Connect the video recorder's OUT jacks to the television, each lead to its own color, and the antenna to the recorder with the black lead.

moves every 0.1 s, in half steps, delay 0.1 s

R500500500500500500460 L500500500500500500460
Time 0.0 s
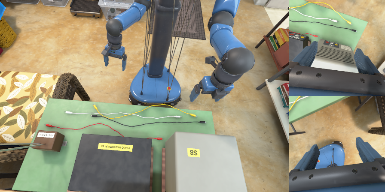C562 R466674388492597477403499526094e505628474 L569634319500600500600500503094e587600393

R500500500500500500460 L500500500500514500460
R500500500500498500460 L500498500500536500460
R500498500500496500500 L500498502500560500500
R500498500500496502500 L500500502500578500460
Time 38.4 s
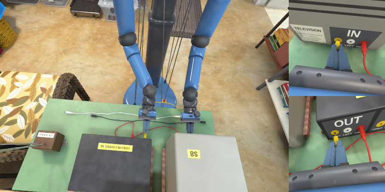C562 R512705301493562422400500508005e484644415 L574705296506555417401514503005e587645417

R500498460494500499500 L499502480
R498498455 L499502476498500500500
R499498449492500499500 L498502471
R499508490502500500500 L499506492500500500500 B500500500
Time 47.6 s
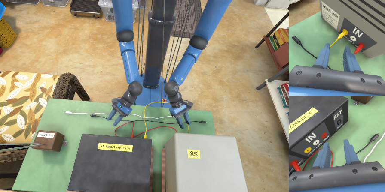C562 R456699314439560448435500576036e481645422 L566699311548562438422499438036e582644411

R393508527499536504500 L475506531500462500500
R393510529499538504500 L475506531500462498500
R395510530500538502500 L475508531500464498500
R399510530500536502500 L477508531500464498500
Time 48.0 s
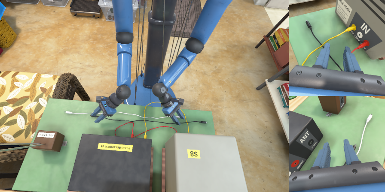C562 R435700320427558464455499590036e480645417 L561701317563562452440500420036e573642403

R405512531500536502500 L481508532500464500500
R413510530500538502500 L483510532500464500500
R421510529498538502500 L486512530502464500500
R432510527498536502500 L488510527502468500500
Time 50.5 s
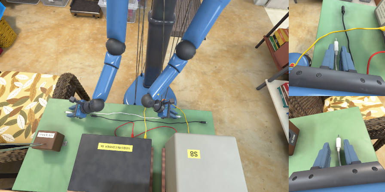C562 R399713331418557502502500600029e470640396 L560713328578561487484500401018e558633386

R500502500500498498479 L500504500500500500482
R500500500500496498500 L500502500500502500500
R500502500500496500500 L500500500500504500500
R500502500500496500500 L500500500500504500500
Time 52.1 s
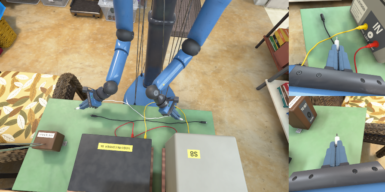C562 R426700337425557467459498591005e481645432 L561701320564562455443499418006e574642404

R606484511500462498500 L508486475500536502500
R608488507503462496500 L508490475500536502500
R609492499503464494500 L508494475499536504500
R610494493501464494500 L508496475499536504500
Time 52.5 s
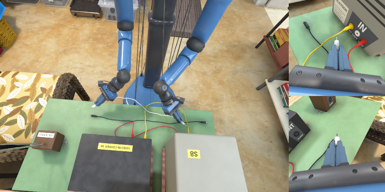C562 R450697339438559449435498576005e478642446 L562698314548564440423498436006e581644411

R609498485501462494500 L510498475500538502500
R608500477501462494500 L509502477500538502500
R606502466501462494500 L509504477500536502500
R601504456501462496500 L509506477502536500500
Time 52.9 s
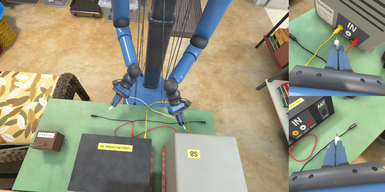C562 R471697335454561436419500558005e472642446 L564699309531564430409497458006e587645418

R593508444500464498500 L507510479502536500500
R584512435498464498500 L505512480500536500500
R577516430498462498500 L504514482498536500500
R567516427496462499500 L504514484496534497500
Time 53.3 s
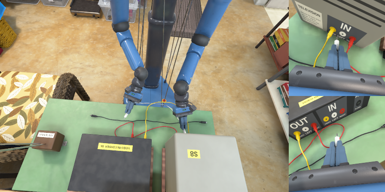C562 R490699322475561425406502533005e475644437 L565701304510565425401497484006e589645421

R555518427496464501500 L502514488496530497500
R544522433495468503500 L499514490496528497500
R532522444495474503500 L499512490497522495500
R520518456496480501500 L499510492497516495500
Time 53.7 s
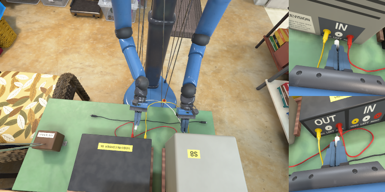C562 R502703307494559419400500508005e480645426 L566704302494563422400499507006e588645421

R510510475498488500500 L499506496496508497500
L500502500498502500500
hold
L500498500
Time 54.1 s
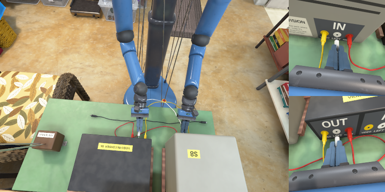C562 R503705303500558418400500501005e481645423 L565705301491561421401500512006e588645421

hold
hold
hold
R500500498
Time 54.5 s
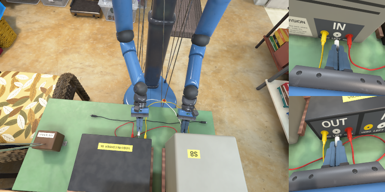C562 R503705303500558418400500501005e481645423 L565705301491561422401500512006e588645421

R501500494 L499498496
R501500490498498500500 L499498492
R502500488 L500500488
R500500488 L500500488
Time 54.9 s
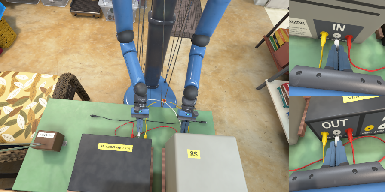C562 R504705301500557418400500500005e481645421 L565705299491561422401500512006e588645419

R499500490 L499500490
R499500490 L499500490
R500500488 L500498488498500500500
R500500486 L500498486
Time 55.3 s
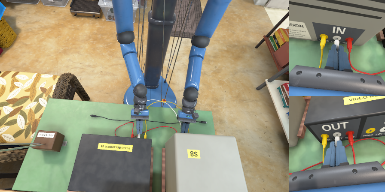C562 R504705299500557418400500500005e482645419 L565705297491561422401500512006e587645417

R500500486498500502500 L498498484
R500500484 L498498484
R501500482498500500500 L499498482496500501500
R499500478 L499498480
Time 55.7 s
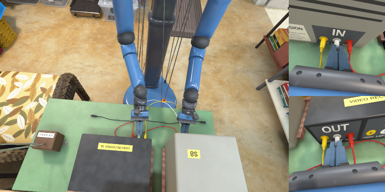C562 R503705298500557418400499500005e482645418 L565705296491561422401500512006e587645415

R499500478 L499498478
R500498474496500499500 L498498473
R500500470 L498498469
R499500465 L499498465494500501500
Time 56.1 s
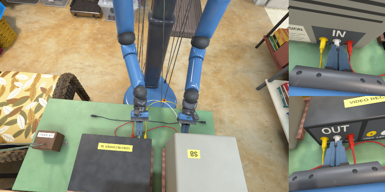C562 R503705297500557418400500500005e483645416 L565705295491562422401500512006e587645414

R499500462 L498498459
R498500455494500499500 L498498455
R499500453 L497498453492498501500
R499500449 L497498449
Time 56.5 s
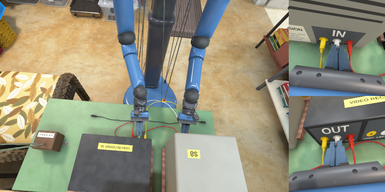C562 R503705297500557418400500500005e483645415 L565705295490562422401500512006e587645413

R497500447 L498498445
R498512484502500500500 L498512484502500500500 B500500500
hold
hold
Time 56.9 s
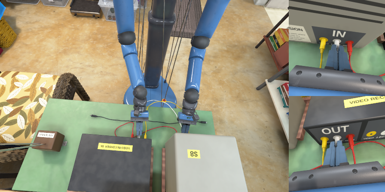C562 R503705297500558418400500500005e482645417 L565706295491562422401500512006e587645415

hold
hold
L499510482
R500508486 L498506486
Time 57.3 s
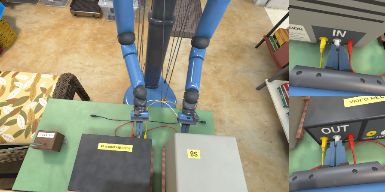C562 R503705297500558418400500500005e483645416 L565706295491562422401500512006e587645414

R501502494 L499500494
R500498498 L500498498
L500496498
hold
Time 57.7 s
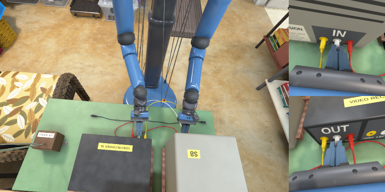C562 R503705297500558419400500500005e482645418 L565705295490563423401500512006e587645416

hold
hold
R500498498500500500519 L498500498500500500518
hold
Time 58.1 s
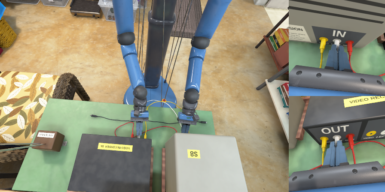C562 R503705297500558419400500500005e482645418 L565705295490562423401500512006e587645415

hold
L500500500
hold
hold
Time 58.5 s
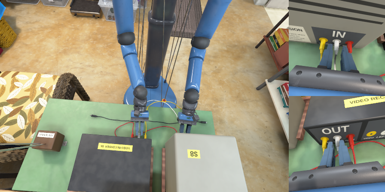C562 R503705297500558419400500500024e482645418 L565705295490562422401500512024e587645415

R499496504 L499496504
R501484510 L501484510
R502476514 L508476515500496500500
R500478516500504498500 L524478517502486502500
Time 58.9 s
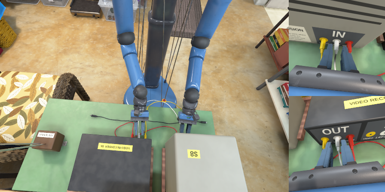C562 R503703298500558419400499500024e482645420 L565703296491562422401500512024e588645418

R500480512502508498512 L540480518504476503512
R503484510504512501500 L552484517504470503500
R503488508504514501500 L562486519502466502500
R501490508504518499500 L568488522502464502500
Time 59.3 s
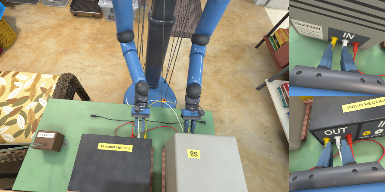C562 R504699301494560420400500507024e481645422 L575699300504564423400498493024e589645423

R501490510502520498500 L571492524502462500500
R503492510502522500500 L573494524500462498500
R503496510504524501500 L575496527500462498500
R503498510502526500500 L577498529501464496500
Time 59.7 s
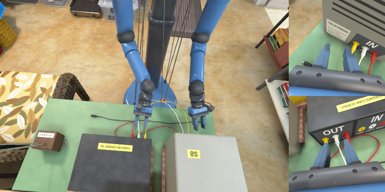C562 R504697304480562424403500525036e483645419 L593697307528565429408498461036e589645426

R503500508502526500500 L579498529499464496500
R503502510502528500500 L578500531499462496500
R505500511500530500500 L578502531499462496500
R504502513500530500500 L578502533499464496500
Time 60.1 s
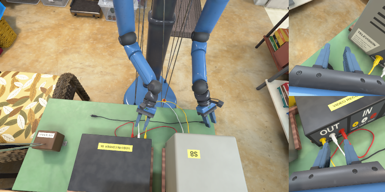C562 R505697306464562430411500546036e486644414 L611697313549563440422499437036e589645427

R504502513500530502500 L576502533499464496500
R504504513500530502500 L574504535501464496500
R504504513498530502500 L572504534501462496500
R504504513498530502500 L570504532499462496500
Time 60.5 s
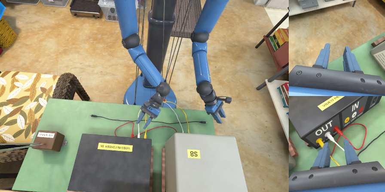C562 R506698308450561439422500563036e492643408 L626698320563562453440501420036e588645425

R504502513498530502500 L568504534499464496500
R504502513498528502500 L564502533501464496500
R504502513498526502500 L560502533499462496500
R504502513500524502500 L554502532498462498500
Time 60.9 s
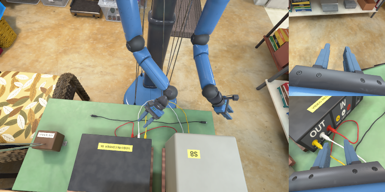C562 R507698311437559450438500578036e498640401 L641698327576559472465501406036e588645420

R505502511500522502500 L550500529500464498500
R503502508498518502500 L544500528500464498500
R503502508498516502500 L537500525498466498500
R501502508500512502500 L527500520498472498500
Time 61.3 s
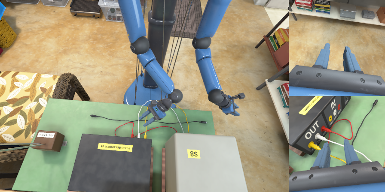C562 R507699314429557459451500587036e503637396 L651699334581558494492501400036e590645412

R501500504500508500500 L516500512500480498500
R502500502500504500500 L507498505
R500498502
hold
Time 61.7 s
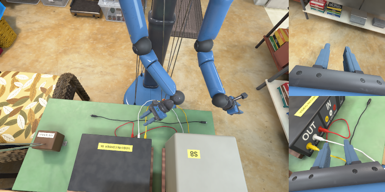C562 R508699315426557463456500590036e504637394 L655699336582557504504501400036e590644409

hold
hold
hold
B500493495
B499481486
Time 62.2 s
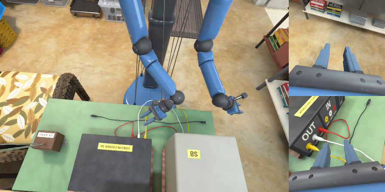C562 R507699315426557464456500590036e503637395 L654699335582557503503501400036e589644409

B499468477
B498457469
B497450464
B497448463
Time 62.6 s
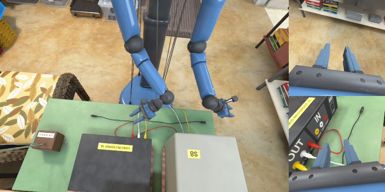C562 R483699319423557469463500593036e481637400 L631699328582557497496501400036e569644406

B498452465
B498460470
B498471478
B499484488
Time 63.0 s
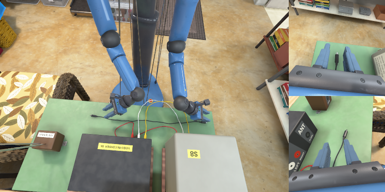C562 R448699327421557477472501596036e459637407 L597698321582556488486501401036e546644405

hold
hold
hold
hold
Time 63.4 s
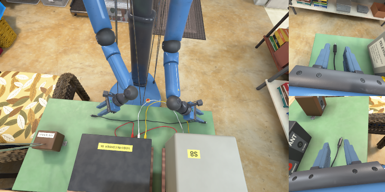C562 R446699328421557478474500596036e458637407 L594699321581557487484501401036e545644405

hold
hold
R484510500501510492482 L502506500500504500482 B500500500
R477522495504518486500 L510522497500506500500
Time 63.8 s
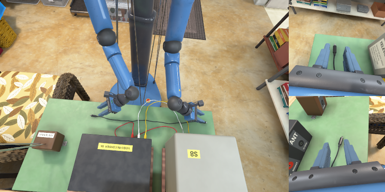C562 R445699328421558479475500597036e458636406 L594699320581557487484500401036e545644405

R475540490504522484500 L514542498500506502500
R475554492504520486500 L513554496500508502500
R476548497501512490500 L513548496
R482534499 L510534497
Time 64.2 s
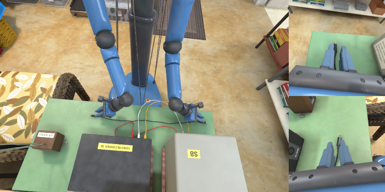C562 R439710326426566493490500599018e458631396 L598710320580558483479500402018e546644403

R490522501 L506522501
R498514502 L502514502
R502508500 L502508502
R502504498500500500482 L502504500500500500482
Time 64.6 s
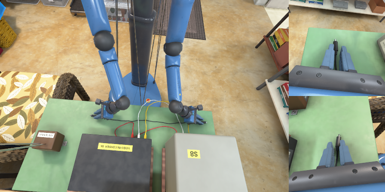C562 R438713327426567493490500600018e458629393 L598713320580557483479500402018e546644401

R502502498500498500500 L500502500500502500500
R500500500500494500500 L498500500500506500500
hold
hold
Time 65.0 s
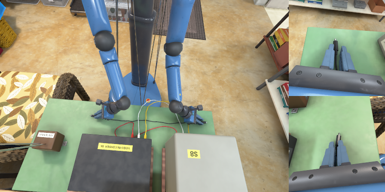C562 R438714326426567491488500599006e458630394 L599714319580557481476500403012e546644402

hold
R500500500
hold
hold
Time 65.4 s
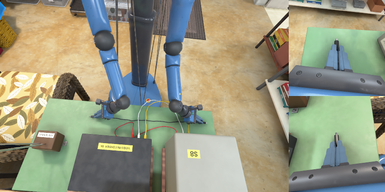C562 R438714326426567491487500599005e458630395 L599714320580557481476500403006e546644402

hold
hold
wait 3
R500488500 L502486502
R500474500 L497474508
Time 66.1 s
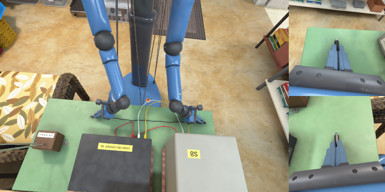C562 R438712326426567491487500599005e457631396 L599712320579557481476500403006e546644403

R494470499497496504500 L475466537504500499500
R486470496493490507500 L452464568508498497500
R481470493491488509500 L440466582512498498500
R477470491488486510500 L436470584516498498500
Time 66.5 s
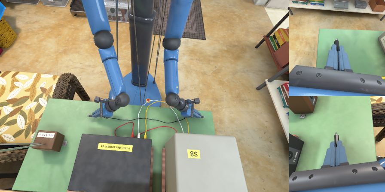C562 R436706325424563484482504598005e454636403 L590705332580558484477506403006e545645417

R474470486486482514500 L434474582520500501500
R470472486486478516500 L430480579522502503500
R466474485484476516500 L425486576523506505500
R464474485484476516500 L417490571525508510500
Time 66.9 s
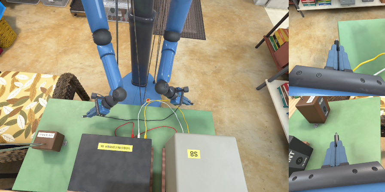C562 R429700322422552465466511593005e450640413 L574700349579561492474520406006e549644429

R464476485483474518500 L412494564523512511500
R463480487483472518500 L407496556522514513500
R462484486484472516500 L402496547522518515500
R462484486486472514500 L398498538520522517500
